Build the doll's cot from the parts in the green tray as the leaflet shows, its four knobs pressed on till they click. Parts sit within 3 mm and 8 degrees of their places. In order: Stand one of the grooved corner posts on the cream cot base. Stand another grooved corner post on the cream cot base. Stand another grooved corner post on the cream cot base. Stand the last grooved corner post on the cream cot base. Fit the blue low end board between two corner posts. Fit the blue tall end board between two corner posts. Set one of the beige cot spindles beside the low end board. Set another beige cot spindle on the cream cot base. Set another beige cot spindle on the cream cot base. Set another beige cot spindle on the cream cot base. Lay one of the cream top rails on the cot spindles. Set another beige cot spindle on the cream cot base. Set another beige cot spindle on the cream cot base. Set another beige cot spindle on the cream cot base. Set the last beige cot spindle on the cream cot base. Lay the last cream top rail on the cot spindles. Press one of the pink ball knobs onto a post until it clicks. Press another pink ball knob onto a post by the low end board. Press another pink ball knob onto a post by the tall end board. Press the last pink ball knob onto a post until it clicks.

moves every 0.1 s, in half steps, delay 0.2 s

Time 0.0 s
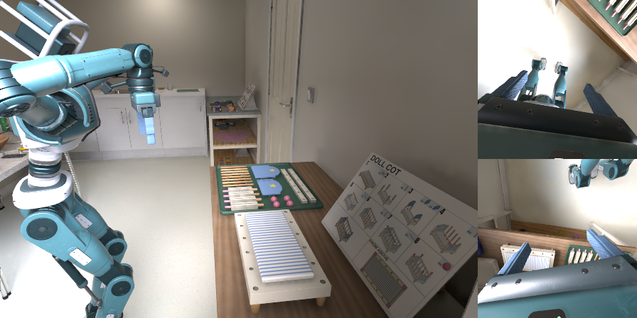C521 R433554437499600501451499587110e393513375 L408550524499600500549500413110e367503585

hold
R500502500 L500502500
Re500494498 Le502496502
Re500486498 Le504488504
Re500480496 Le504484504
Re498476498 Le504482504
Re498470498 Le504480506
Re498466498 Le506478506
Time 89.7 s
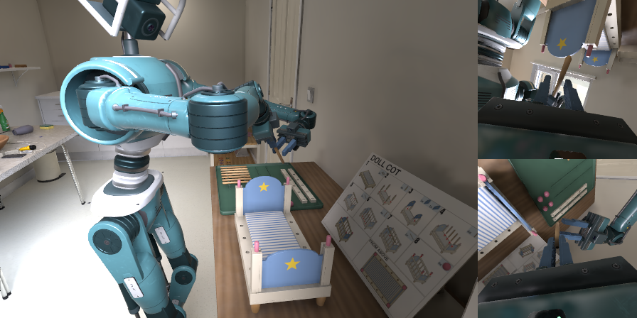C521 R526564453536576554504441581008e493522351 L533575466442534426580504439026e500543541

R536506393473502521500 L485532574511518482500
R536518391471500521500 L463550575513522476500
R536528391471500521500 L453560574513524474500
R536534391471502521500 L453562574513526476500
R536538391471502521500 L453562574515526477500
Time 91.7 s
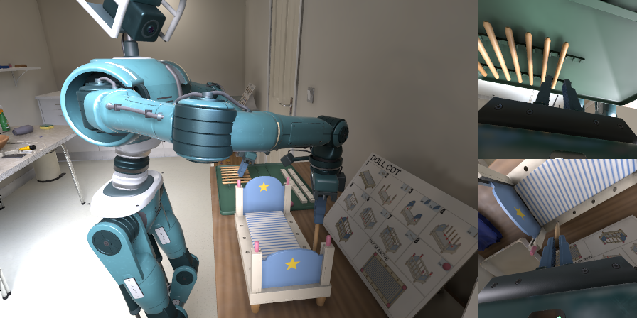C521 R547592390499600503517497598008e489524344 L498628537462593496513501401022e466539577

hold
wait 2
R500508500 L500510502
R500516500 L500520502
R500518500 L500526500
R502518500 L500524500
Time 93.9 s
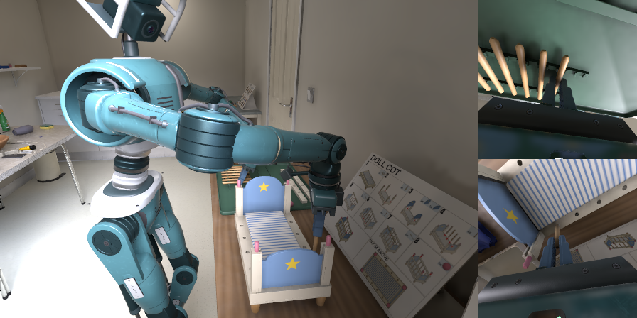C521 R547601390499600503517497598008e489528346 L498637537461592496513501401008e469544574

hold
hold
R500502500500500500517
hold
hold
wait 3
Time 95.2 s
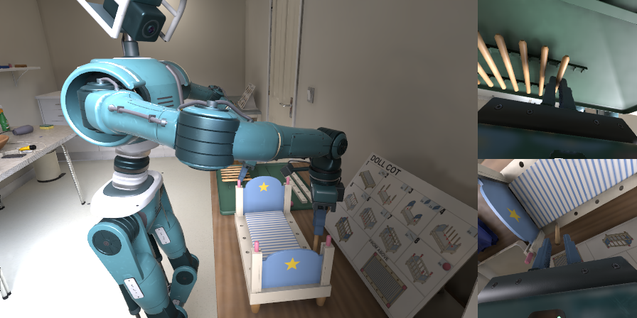C521 R547597390499600503518497598025e489527345 L498633537461592496514501401008e468542575

R470440565518520489500 L532428431477482517500
R463452583523526485500 L537434421473480521500
R461454591523528485500 L539434417471480521500
R461454591523528485500 L539434419471478519500
R461454591525528485500 L539434419473478519500
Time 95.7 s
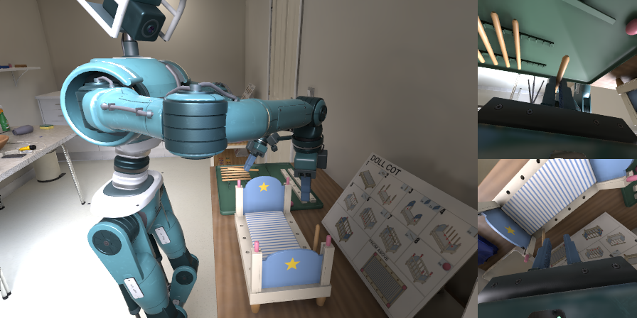C521 R540581405509598515532483593025e486521342 L506614521452583473529486405008e473539573

R461454589525528483500e502482504 L541434419473478519500
R461454589525528483500 L541434419471480519500
R461452589525528485500 L541432419471480519500
R461452589525528485500 L541432419473478519500
R461452587523528485500 L543432419473478519500e527506471
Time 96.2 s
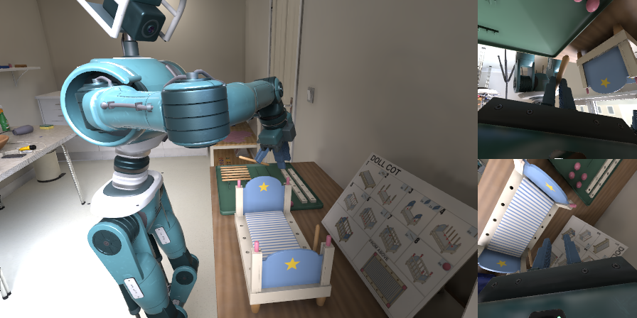C521 R529568429528591530550459577025e486517342 L517596499447564444550470419008e482541566

R461452587523528485500 L543432421471478519500e529504469
R463452585523528485500 L543434423471478519500
R463456579523526485500 L541438427475480517500
R470462565520522487500 L532448441479484515500
R478472547514516491500e520480553 L524460457484488511500
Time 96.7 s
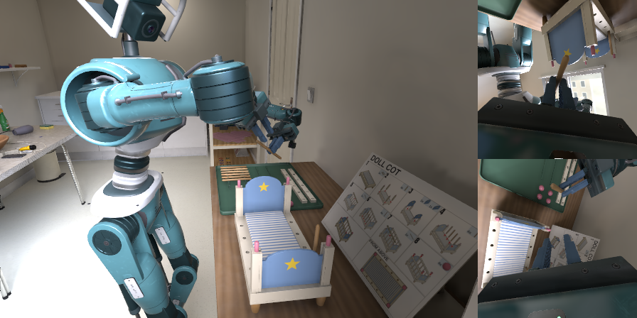C521 R518554453550578537560438550025e497511359 L529577477452536420572463441008e491544556

R487484528508508494500 L515478477490492506500
L506492490
R500500502
hold
hold
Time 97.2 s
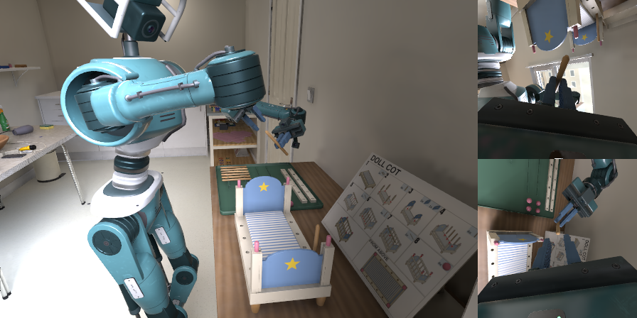C521 R515551460557573538560432541025e500509366 L533571470456527414577463448008e492545553

hold
hold
R512514506500502500500
R524526513
R529534517500500500500
R529534517 L500500500
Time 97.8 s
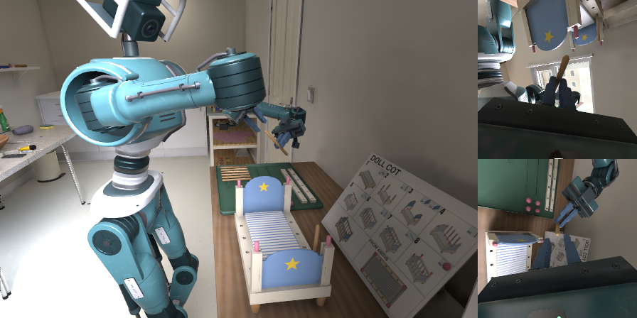C521 R518553461557573537561432541025e501510368 L533571470456527414577463448008e492545553

R523530515
R520524513
R512514506
hold
hold
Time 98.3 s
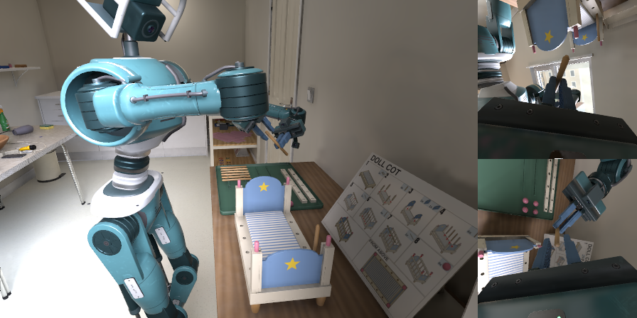C521 R524560465557573538561432541025e502515370 L533571470456527414577463448008e492545553

R498500500500500500475
hold
hold
hold
R500500500
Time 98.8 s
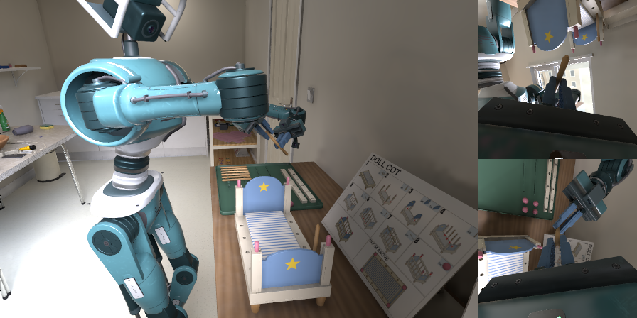C521 R523560465557573538561432541009e502515370 L533571470456527415577463448008e492545553

hold
L500500500500500500518
hold
hold
hold
R500500498 L502498502
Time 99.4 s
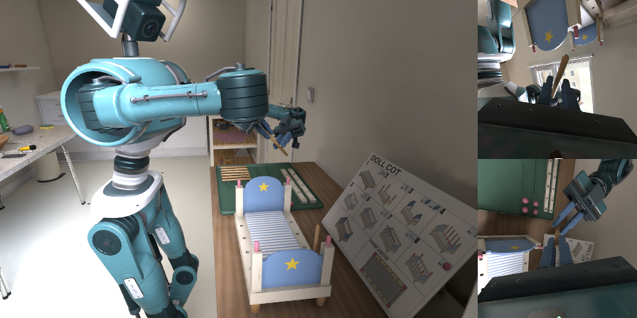C521 R523560465557573538561432541008e502515370 L533571470456527414577463448023e492545553

R506504486500504504500 L507494516
R513508468498510510500 L515492535
R520514447495514518500 L512500556506502496500
R527518429495518524500 L501514572512508492496
R531522419493522528500 L479538575518514487500
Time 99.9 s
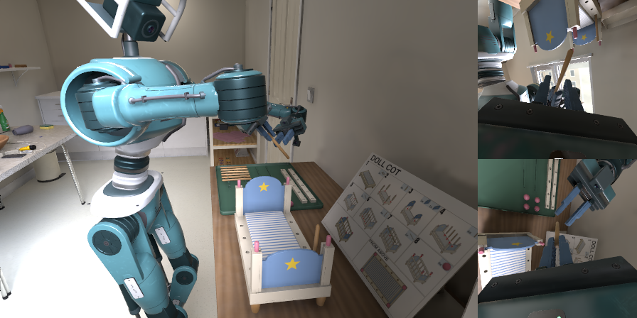C521 R525562460555576534566435539008e501516368 L534570475455527415577463448026e492545553

R531524415493524530500 L461558573523518485500e481486529
R529524415493524530500 L451566572525520483500
R529524417493522528500 L451566574527522481500
R529526417493522528500 L453566574527522481500
R529530419493524528500e485502475 L455564574527520481500
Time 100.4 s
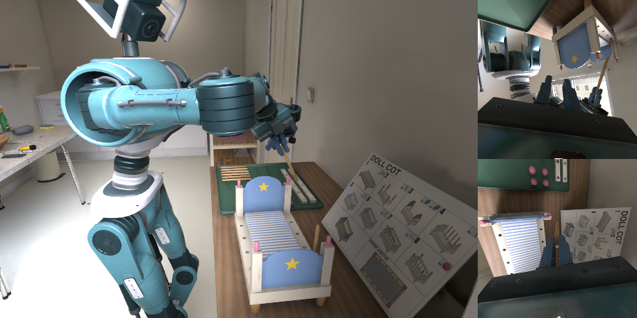C521 R533568439538590520586457526008e496517356 L527582495449548428563465431022e487541561

R527534421493524530500 L455564574527520483500
R525536425491522530500 L453564574527520483500
R525544429493522528500 L455564574527520481500
R524550431493524528500 L455564574527522481500
R520556437493522526500 L457562575527522481500
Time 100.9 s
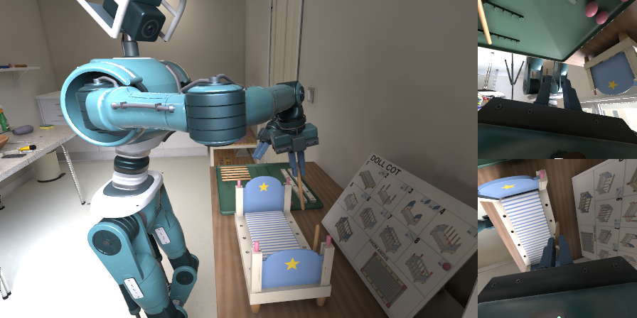C521 R540576418516598509598483509008e493519350 L514599515448572453543474414022e478539569

R516556449493518522500 L457562577527520483500
R509550468496510512500 L457562577527520483500
R504538488 L457562575525520483500
R500522498 L462562567523518483500e467492517
R500506502500500500500 L468562555521514485500
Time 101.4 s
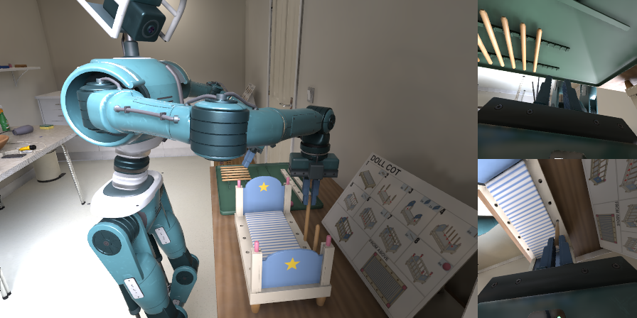C521 R544590405498600503600502495008e493525351 L503616535455588482522491403022e468538576

L483552533512508490500
L494540512
R500500500 L500522500
L502508498
hold
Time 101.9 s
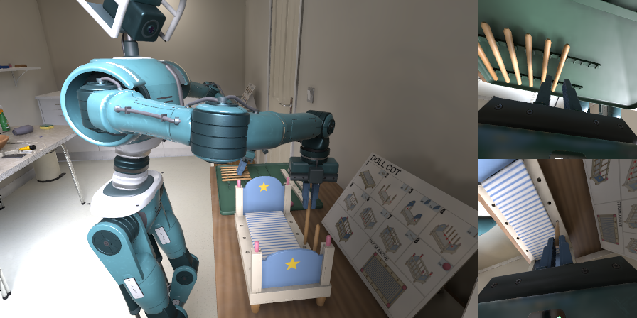C521 R544592405498600503600502495008e493526351 L497630545462592496514501401022e463539578

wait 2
R500508500 L500510500
R500514500 L498520500
R500518500 L498526500
R502516500 L500524500
R500520500 L502522500
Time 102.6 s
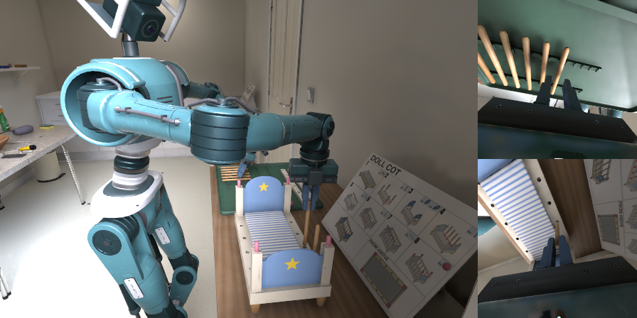C521 R544594405498600503600502495008e493528351 L497633545462592496514501401022e464540577

R500524500 L500518500
R500526500 L500510500
R500524500
R500514500
R500506500
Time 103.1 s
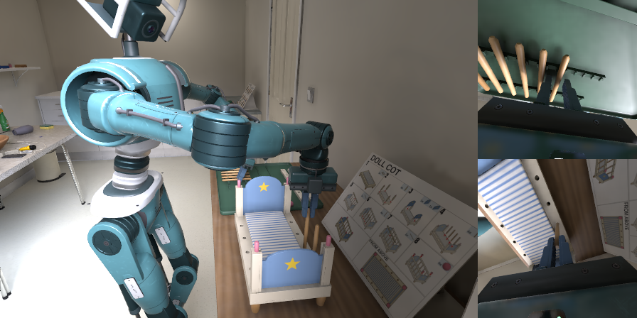C521 R544599405498600503600502494008e494530352 L497637545462592496514501401022e465542577

hold
L500500500500502500478
hold
hold
hold
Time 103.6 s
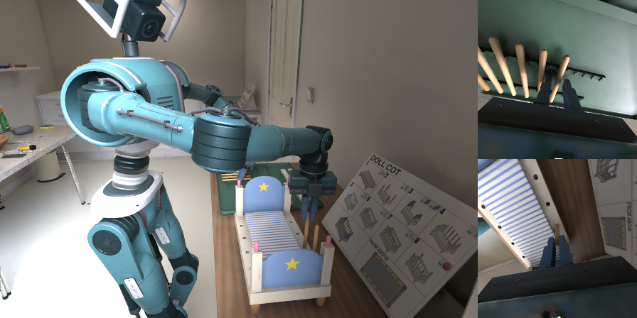C521 R544601405499600503600502494008e494531352 L497637545462593496513501401015e465542576

hold
hold
R500500500502500500517
hold
R500500500500500500500
hold
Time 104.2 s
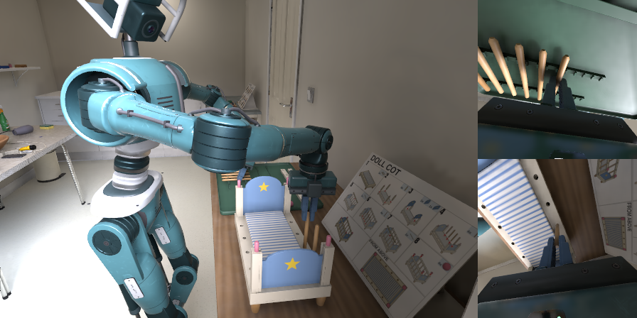C521 R544601405499600504600502494010e494531352 L497637545462593496513501401008e465542576

hold
hold
R500490500 L500490500
R500472500 L500472500
R498450502 L502450492498498502500
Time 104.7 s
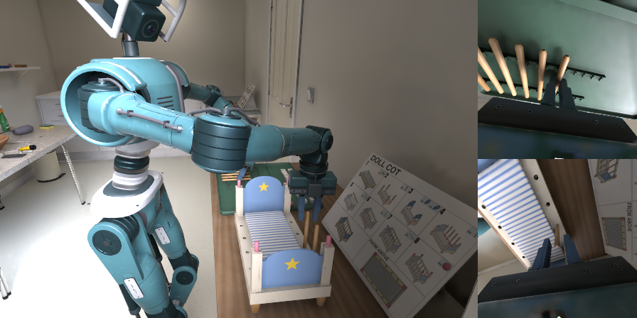C521 R544601405499600504600502494025e494531352 L497637545462593496513501401008e465542576

R496434506502500498500 L507434476494494508500
R485430525508500492500 L516430457487490516500
R468440553517502485500 L522438437483486521500
R455448574521502481500e483480477 L527446423481484525500
R451452582523502479500 L527448419481482525500
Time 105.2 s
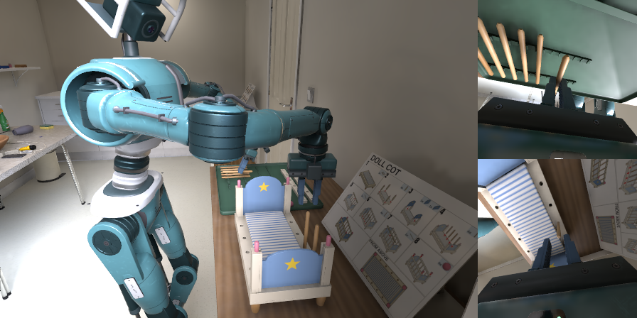C521 R542586409503600508600498494025e492525348 L499622538456589488518496402008e467539576

R449452584525502479500 L527448419479482525500e547506470
R449452584525502479500 L527448419479482525500
R449452582525500479500 L529448419479484525500
R449452584525500479500 L529446421479484525500
R449452584525502479500 L529446421479482525500
